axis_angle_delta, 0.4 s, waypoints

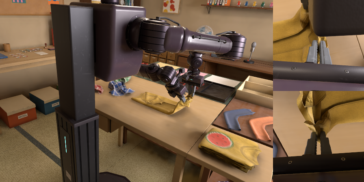R 539 -157 880, 17 1 -99, -15 99 -1, 8. L 432 -168 881, 63 -15 -77, -17 -98 5, 5. Base. Camera -455 -667 1332, 66 64 -39, 71 -70 6

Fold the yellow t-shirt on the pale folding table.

right position: -0.6 3.6 2.9; rotation: 0.65 0.75 0.14 0.7; gripper: 0.5
left position: -0.6 3.6 2.9; rotation: -0.39 0.14 0.91 0.3; gripper: 0.7
base: 0.0 0.0 0.0
